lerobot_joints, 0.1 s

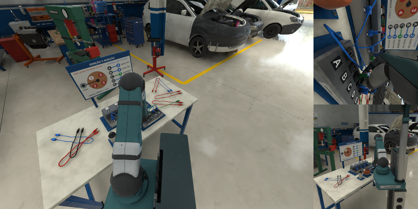R joints 87 44 124 -44 -55, 72 -547 876, -46 -49 -74, 69 -72 4, 3, tips 14 35 124, 17 61 125, 7 45 63. Torso joints 673. Base. Head -85 45. Camera -53 92 1628, 6 -71 -71, -100 -9 0
{"j1.pos": 86.8, "j2.pos": 44.0, "j3.pos": 124.1, "j4.pos": -43.7, "j5.pos": -54.6, "grip.pos": 3, "thumb_x.pos": 14.5, "thumb_y.pos": 34.8, "thumb_z.pos": 124.0, "index_x.pos": 16.6, "index_y.pos": 60.9, "index_z.pos": 125.5, "middle_x.pos": 6.6, "middle_y.pos": 44.5, "middle_z.pos": 63.3, "t1.pos": 673.4, "forward.pos": 0.0, "left.pos": 0.0, "turn_left.pos": 0.0, "pan.pos": -85.0, "tilt.pos": 44.8}

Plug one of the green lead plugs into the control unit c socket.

{"j1.pos": 86.8, "j2.pos": 44.9, "j3.pos": 123.8, "j4.pos": -44.1, "j5.pos": -54.6, "grip.pos": 0, "thumb_x.pos": 20.5, "thumb_y.pos": 57.8, "thumb_z.pos": 115.0, "index_x.pos": 19.6, "index_y.pos": 36.9, "index_z.pos": 115.5, "middle_x.pos": 6.6, "middle_y.pos": 45.5, "middle_z.pos": 62.3, "t1.pos": 673.2, "forward.pos": 0.0, "left.pos": 0.0, "turn_left.pos": 0.0, "pan.pos": -85.1, "tilt.pos": 44.8}
